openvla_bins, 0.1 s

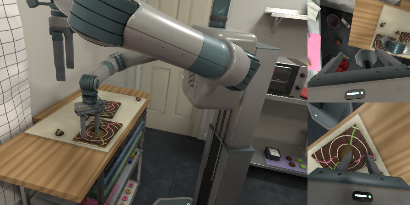R -308 149 1085, -10 91 40, -80 16 -57, 54. L -286 -104 726, -10 91 40, -14 -41 90, 128. Base. Camera 634, 10 -91 -40

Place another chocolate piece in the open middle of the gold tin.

128 128 128 128 128 128 117 128 128 128 128 128 128 255 128 128 128
